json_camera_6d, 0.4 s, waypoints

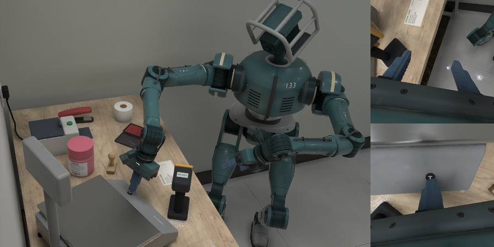R -174 213 1489, -34 84 42, -78 -50 38, 0. L 168 149 1521, -60 39 70, 78 8 62, 76. Camera 1890, 9 -81 -58
{"right": {"position": [-0.174, 0.213, 1.489], "rotation": [-0.529, 0.195, -0.826, -0.777, -0.502, 0.380], "gripper": 0.000}, "left": {"position": [0.168, 0.149, 1.521], "rotation": [-0.184, -0.917, 0.355, 0.780, 0.083, 0.620], "gripper": 0.076}}

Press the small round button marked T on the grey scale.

{"right": {"position": [-0.182, 0.228, 1.492], "rotation": [-0.527, 0.197, -0.827, -0.777, -0.507, 0.374], "gripper": 0.001}, "left": {"position": [0.168, 0.148, 1.520], "rotation": [-0.182, -0.916, 0.358, 0.782, 0.087, 0.617], "gripper": 0.076}}
